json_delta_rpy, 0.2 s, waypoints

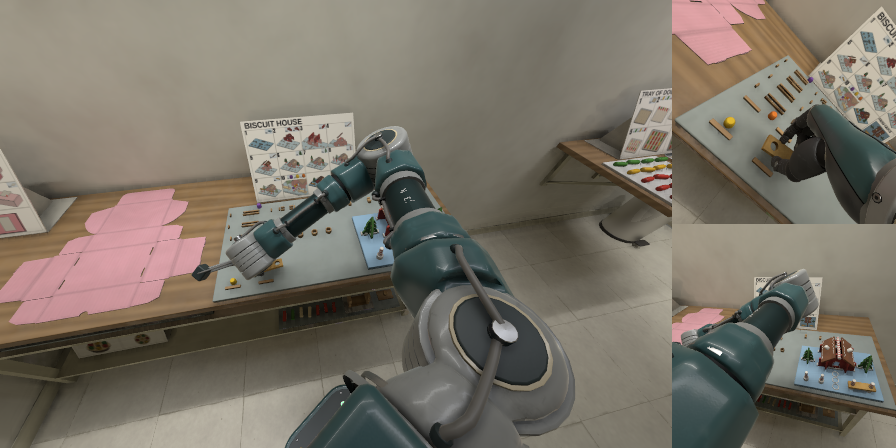R 500 -120 69, 0 0 -100, 94 -34 0, 10, tips 15 30 125, 15 66 126, 6 44 68, -10 40 60, -21 41 54. Base. Head -43 49. Camera 112 -56 631, 48 -45 -75, -68 -73 0

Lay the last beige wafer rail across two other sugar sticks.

{"arm": {"position": {"x": -29.6, "y": -47.1, "z": 11.1}, "rotation": {"roll": 0.1, "pitch": 0.0, "yaw": -2.0}, "grip": 0.00, "thumb": {"thumb_x": 0.8, "thumb_y": 7.2, "thumb_z": -1.5}, "index": {"index_x": 0.7, "index_y": -6.8, "index_z": -1.2}, "middle": {"middle_x": 0.0, "middle_y": 0.0, "middle_z": -2.6}, "ring": {"ring_x": 0.0, "ring_y": 1.0, "ring_z": -1.7}, "little": {"little_x": 0.1, "little_y": 0.0, "little_z": -1.0}}, "head": {"pan": 0.1, "tilt": 0.0}}
